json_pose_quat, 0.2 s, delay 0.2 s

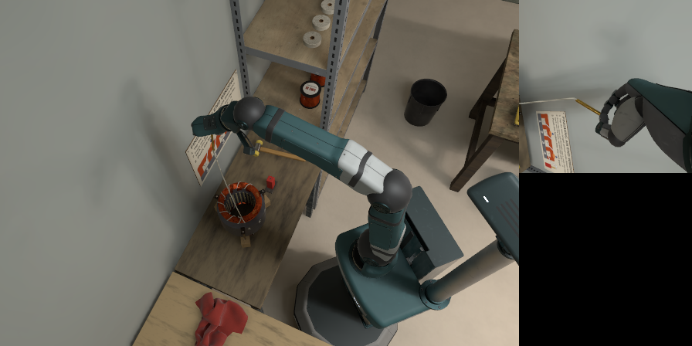R 408 -414 1587, -11 -50 -86, 96 -27 4, 0, tips 18 37 106, 20 51 108, 6 45 63. Base. Camera 443 246 2517, -11 -46 -88, -94 35 -6
{"arm": {"position": [0.408, -0.414, 1.587], "rotation": [0.172, 0.772, 0.578, -0.199], "gripper": 0.000, "thumb": [0.018, 0.037, 0.106], "index": [0.020, 0.051, 0.108], "middle": [0.006, 0.045, 0.063]}, "base": [0.000, 0.000, 0.000]}

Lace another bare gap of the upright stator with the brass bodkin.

{"arm": {"position": [0.412, -0.439, 1.726], "rotation": [0.331, 0.634, 0.615, -0.332], "thumb": [0.018, 0.041, 0.105], "index": [0.020, 0.046, 0.105], "middle": [0.006, 0.045, 0.064]}}
